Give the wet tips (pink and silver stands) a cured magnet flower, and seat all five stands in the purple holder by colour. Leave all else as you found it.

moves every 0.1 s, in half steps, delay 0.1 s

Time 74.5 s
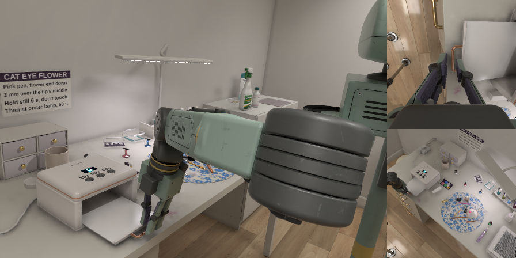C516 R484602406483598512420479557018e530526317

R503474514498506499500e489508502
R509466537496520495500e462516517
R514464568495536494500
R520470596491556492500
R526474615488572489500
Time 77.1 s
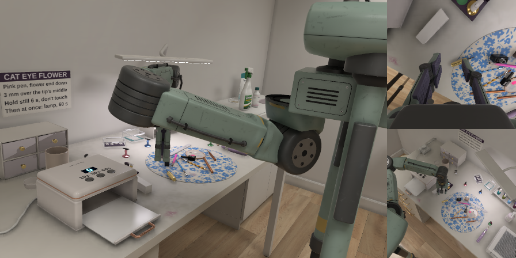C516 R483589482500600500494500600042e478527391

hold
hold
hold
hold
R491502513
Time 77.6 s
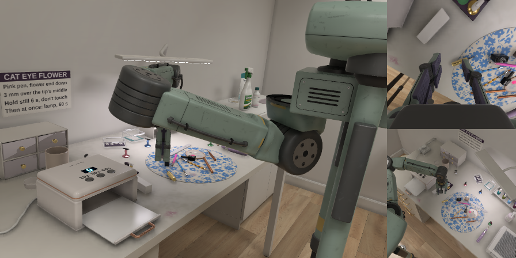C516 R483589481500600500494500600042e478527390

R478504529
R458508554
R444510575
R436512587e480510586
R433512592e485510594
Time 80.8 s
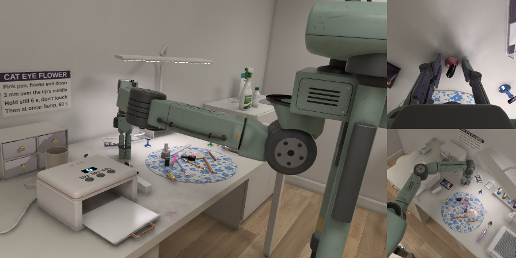C516 R444610529500600500496500600040e473545443

hold
hold
hold
hold
R501502498500500500496
R501494498
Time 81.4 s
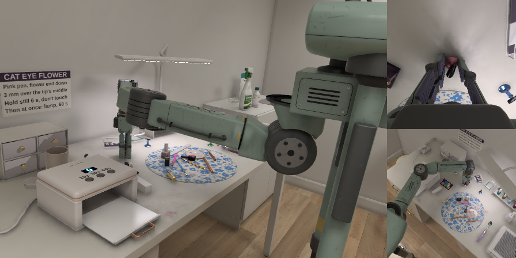C516 R444610529500600500496500600026e473545443

R500478500
R504462491
R511452469500502500500
R518452442e491462431
R525454418500502500500
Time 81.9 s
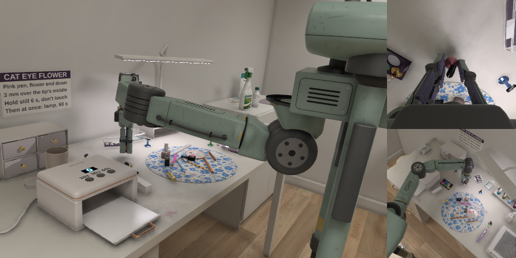C516 R446602524499600501496499600026e473542439

R529456404498504499500
R529458397498506499500
R528460395499506497500e507472394
R529460394499506497500e514472394
R526460397498506499500e520476403
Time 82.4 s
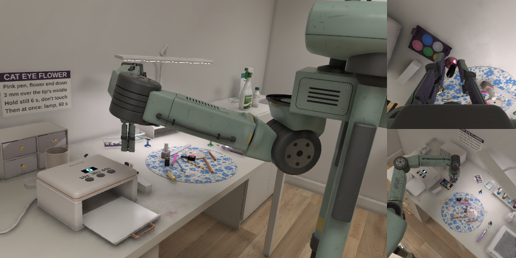C516 R453591499499600501500499600026e472533413

R526460394497508498500e527478400
R527460393499508497500e533480402
R527462393499508497500e539484401
R527470390498508499500e544492399
R524476390498508499500e549500403
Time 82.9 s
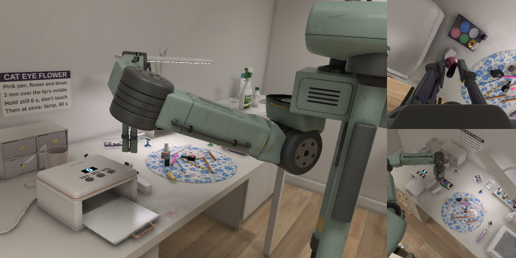C516 R460581471499600501507499600026e480527386

R524484390498508499500e555506405
R523490388499508497500e561510406
R523498385499508497500e569516406
R519504387498508499500e571524413
R509518390498508499500e571532420
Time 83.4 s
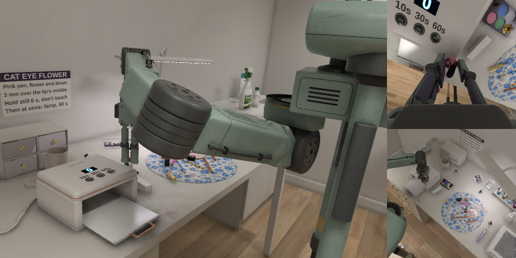C516 R466578442499600501514499599026e495529360

R496534396498506499500e566540431
R483554404498506499500e558546443
R473570419e546548457
R472576438500504500500
R479574464
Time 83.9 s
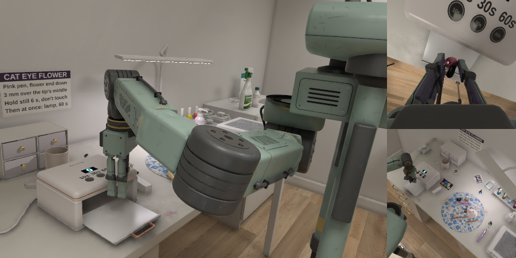C516 R463591418500600501519499598026e511540343

R490568483
R496558495
R500542500
R500528500
R500514500
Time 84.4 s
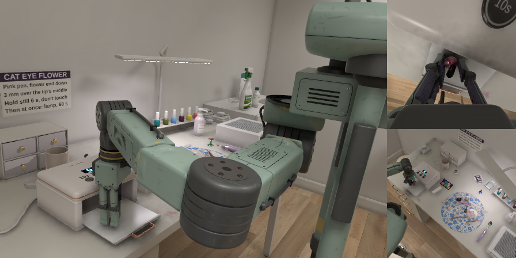C516 R461606415500600501520499598026e513550341

hold
hold
R500500500
hold
R500500500500500500510
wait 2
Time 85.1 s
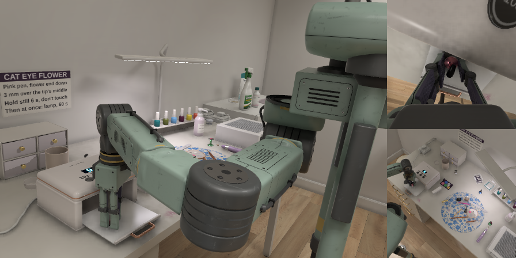C516 R461607414500600501520499598028e514551341

hold
hold
hold
R500492500e498488503
R500476500
R501452503
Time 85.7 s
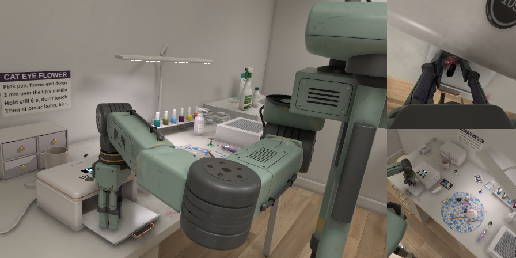C516 R461606414500600500520500598036e514550341

R502430504
R506408519500506500500e488450514
R513398541498514499500e472442527
R503408567498522499500e451444544
R479436585500526500500e431460562
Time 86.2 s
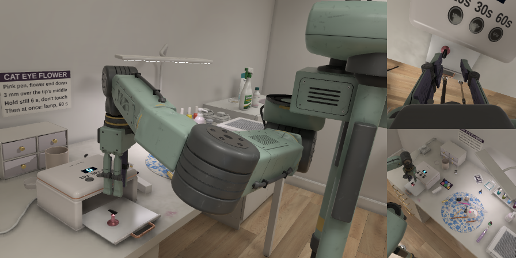C516 R463585420499600500526500596036e511540344

R453462601501532498500e414474580
R436484611501536498500e406488596
R426498616500538500500e408496607
R422502621502540501500e414502616
R421504623501540503500e425504621
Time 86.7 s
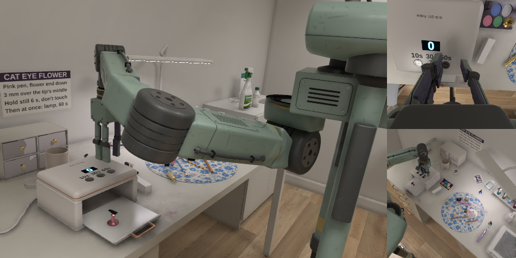C516 R448577448501600500555500584036e490533365

R425506618501538503500e438502623
R422514621501540503500e446508630
R425526618501538503500e457520628
R428542613501536503500e467522630
R430552614501534503500
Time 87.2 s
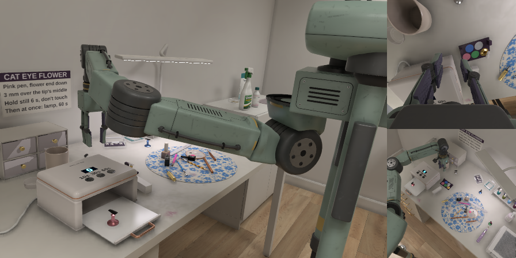C516 R429581479501600500580499560036e473535399

R435556606501530503500
R442556596501524503500
R453552572501516503500
R470542545502508504500
R485530519502504504500
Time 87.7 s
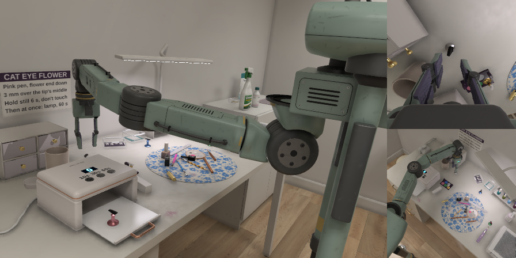C516 R414595504501600500591499541036e472544436

R492514504
hold
hold
hold
hold
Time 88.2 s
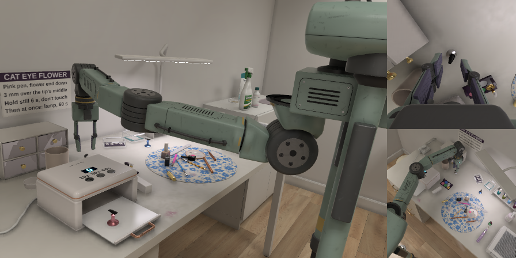C516 R413596505500600500592500540036e472545436

hold
R499502497
hold
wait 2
R500510500500500500506
R500524500
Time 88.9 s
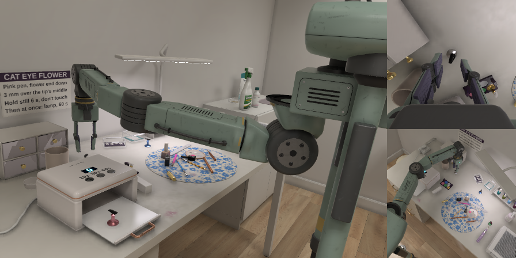C516 R413597505500600500591500540036e472545436

R500540500e498510496
R500548500498502499500e501516496
R501544498
R500536500
R498528499
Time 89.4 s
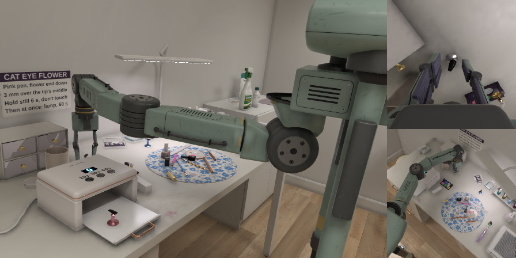C516 R413606505500600500592500539042e471549435

R500516500
R500508500
R500502500
hold
hold
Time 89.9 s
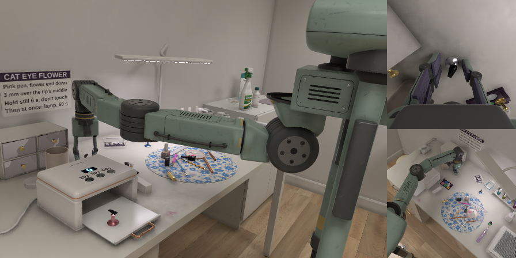C516 R413610504500600500592500540042e471551435

R500502500500500500481
hold
hold
hold
hold
hold
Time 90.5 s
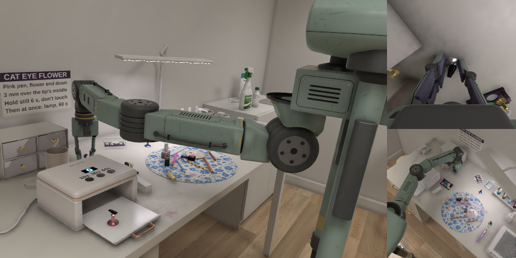C516 R413610504500600500592500540027e471551435

hold
R502502501500500500496
R502494501
R502480501
R506464495500504500500
R521452483500510500500
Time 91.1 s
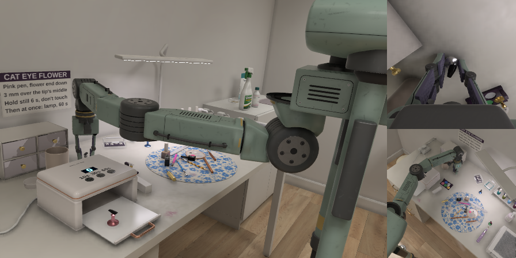C516 R414607504500600500592500539026e471550435

R544450464500522500500
R570452446501538498500e494476399
R590464431499552497500e501482382
R602476422499566497500e508488377
R604486421499574497500e515496385
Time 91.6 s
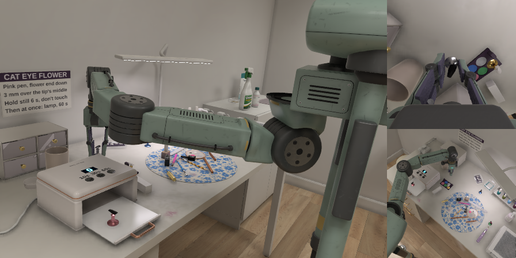C516 R430596492498600500600501509026e470545414

R604494421498580496500
R604496421498584496500
R602496422498586496500e530510407
R598494424499584497500e534504414
R597494425499584497500
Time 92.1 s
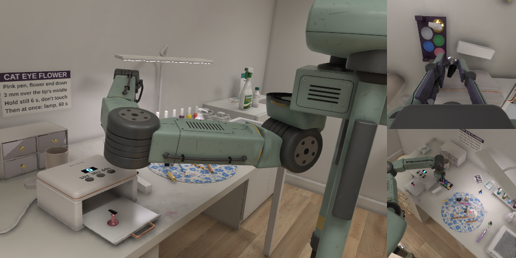C516 R457594471499600500580501440026e476546386

R593494423499584497500e546492415
R589496415497584498500e554480413
R576498406497582498500e561498413
R556500400499578497500e577504405
R521500398501570496500e585494410
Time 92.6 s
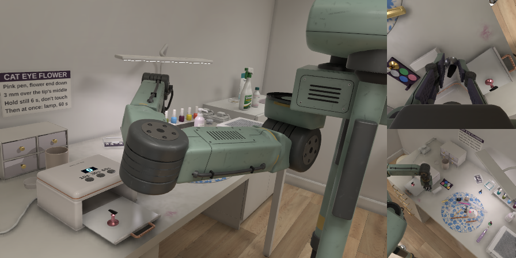C516 R479593449499600500518500402026e489545363

R481500400499560497500e579506423
R453504412498550499500e559522446
R441512433498538499500e534524472
R448526455498526499500e518524484
R470542477
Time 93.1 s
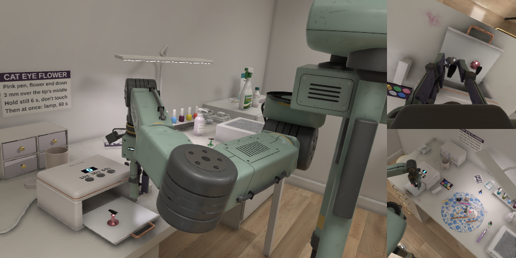C516 R471595428501600500473500404026e506548346

R487550491
R496548499
R499538502
R502526501
R500514500
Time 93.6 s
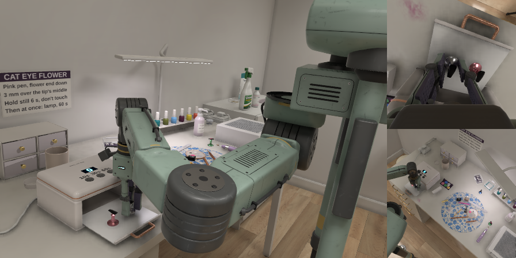C516 R468606426501600500470500405026e507555345

R500506500
hold
hold
R500500500500500500510
hold
hold
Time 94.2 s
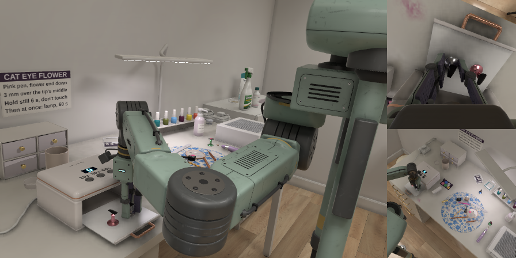C516 R468607426500600500470500405026e507557345

hold
hold
hold
R500492500
R500478500
R500454500e496470502
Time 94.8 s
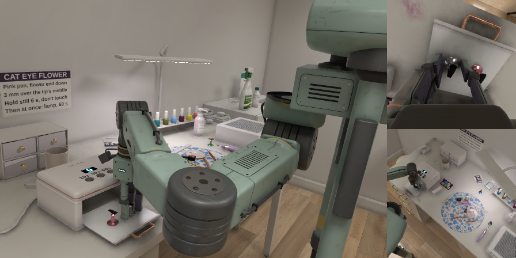C516 R468607426500600500470500405037e507556345

R500428500
R500408500e503414502
R500402500e507406504
R500412500e505432506
R500436500e505452506
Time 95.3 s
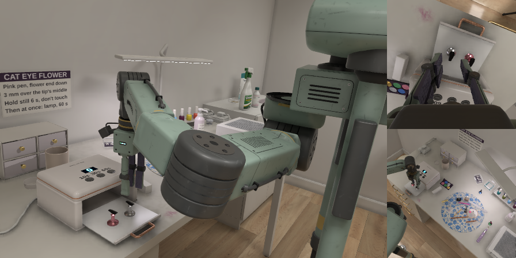C516 R468588426500600500470500405037e507541346

R500466500e507464504
R500486500500500500500e506478502
Re502494501
hold
hold
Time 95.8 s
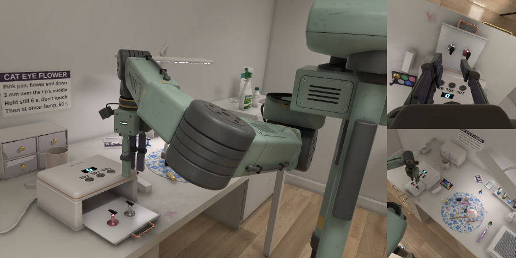C516 R468578426500600500470500405036e509533347

B499499500
B499496500
R500500500 B498492500
B497486500
B496481500
B495477500
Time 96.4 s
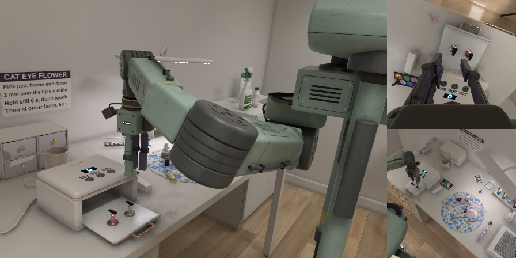C516 R470579428500600500470500405036e511533349

B494473500
B493469500
B492466500
B491463500
B491460500
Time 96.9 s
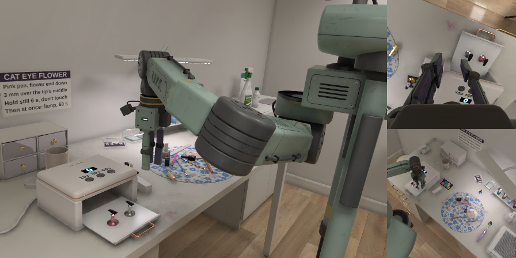C516 R480579440500600500470500405036e520533361

B491459499
B491457499
B490455500
B490454500
B490455500
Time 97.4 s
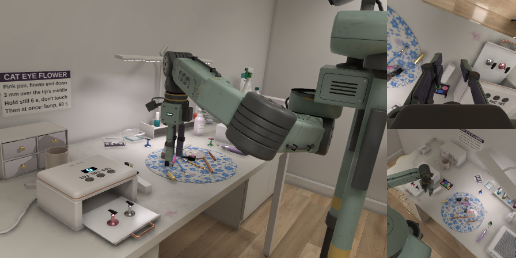C516 R493579458500600500470500405036e534533379

B490456500
B490456500
B490458500
B491459500
B492462500
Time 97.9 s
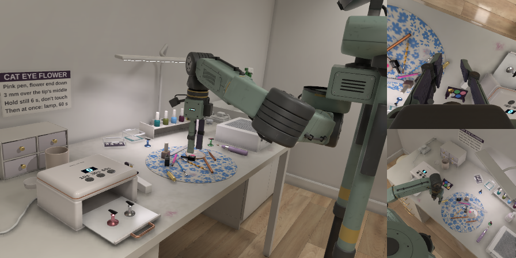C516 R508579477500600500470500405036e548533398

B492465500
B493469500
B494472500
B495476500
B495481499
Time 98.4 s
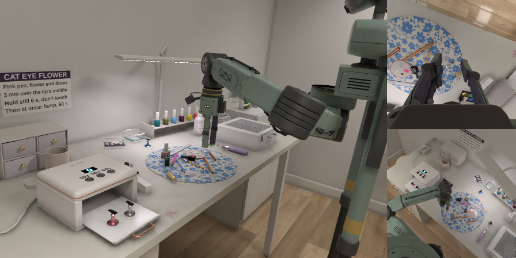C516 R519579491500600500470500405036e559533412

B496485500
B498490500
B499494500
hold
hold
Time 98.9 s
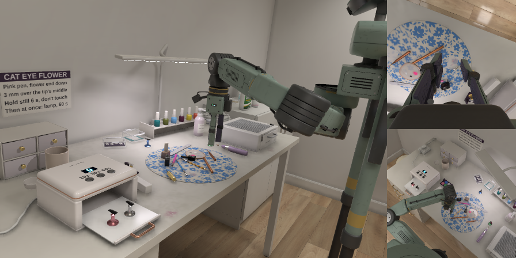C516 R524579498500600500470500405036e564533418

hold
hold
R494502508500496500474
R486504517500488500500
R479506524500466500500
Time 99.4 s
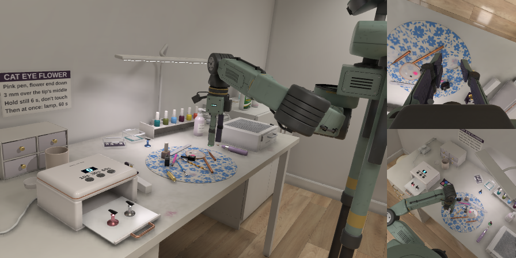C516 R523579498500600500471500404036e563533418

R478506526500442500500e483474522
R478506526500426500500e484468523
R479506524499418502500e486466524
R479504524499414502500e487470523
R481504524502416501500e491468523
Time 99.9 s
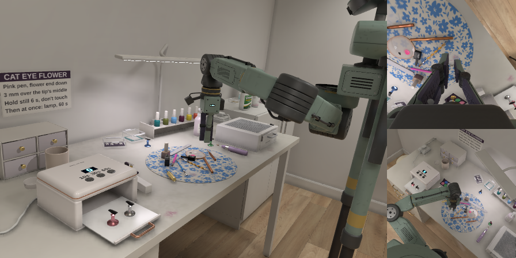C516 R518580505500600500523500403011e558527424

R483504522502414501500e487484520
R484504520500414500500e479504517
R482506519500412500500e480502518
R483506518500414500500e487492520
R485504519499414502500e482506516
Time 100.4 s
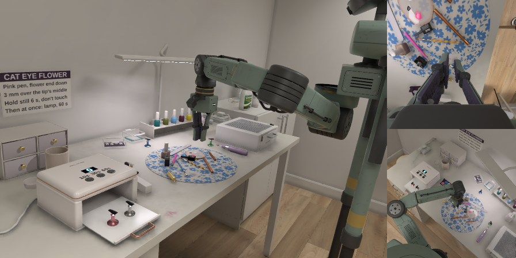C516 R513582510500600500584500446010e554523430

R485502519499414502500e482504516
R485504519502414501500e484502516
R485504519502414501500e483512515
R486504517500414500500e484506516
R486506517500414500500e491484520
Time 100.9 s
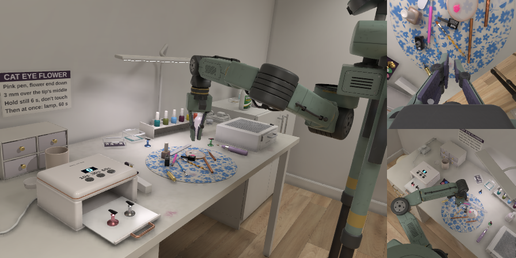C516 R509583515500600500598500521010e550524434

R486504517499412502500e487500515
R486504517499414502500e483512515
R483504518500414500500e486502517
R484504516500414500500
R486504517500414500500e486506517
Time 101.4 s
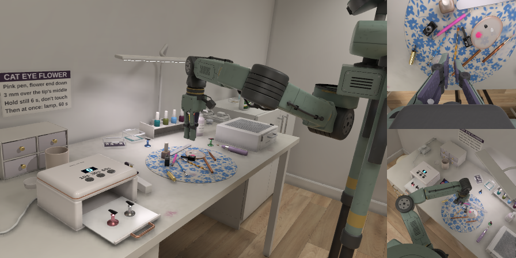C516 R505584520500600500554500584010e546524439

R486504517500414500500e485510514
R485506519500414500500e489500517
R485506519499412502500
R486506517499414502500e486510517
R485506519502414501500
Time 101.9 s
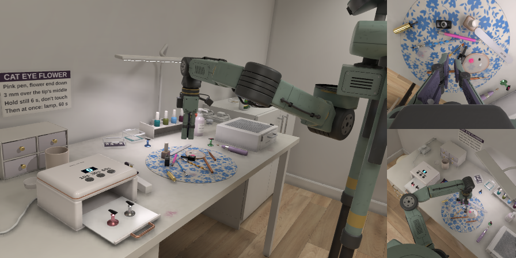C516 R501585524500600499479501598010e543524444

R483510518502414501500
R482510519499414502500
R484510520500414500500
R484512520500416500500e485514519
R484516516500422500500
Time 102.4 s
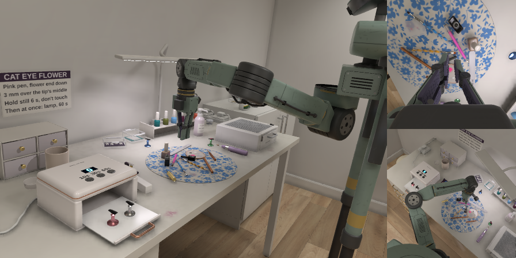C516 R497587529500600500416500555010e539524450

R486520517499432502500
R489522512501454503500
R496522507502478501500
R499514502
hold
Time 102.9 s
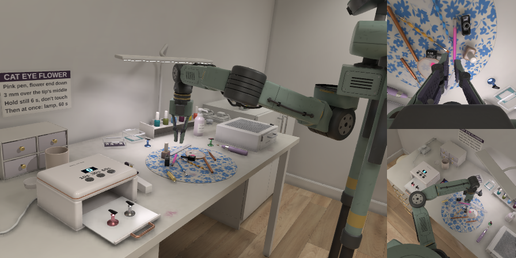C516 R494593533500600500400500507010e536527453

R500500500
hold
R500502500
R497512501
R494526501
R490542500498502499500e493514507
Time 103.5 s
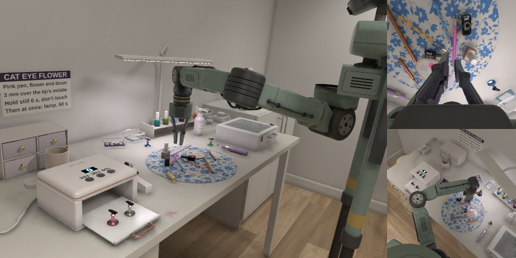C516 R493595533500600500400500507011e536528453

R489550502
R492548502
R497546501
R500532500
R500520500
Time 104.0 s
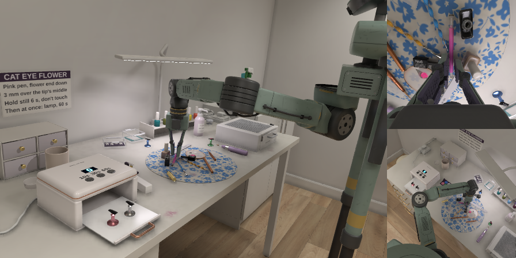C516 R492607533501600500400501508010e534534455

R500512500
R500508500
hold
hold
hold
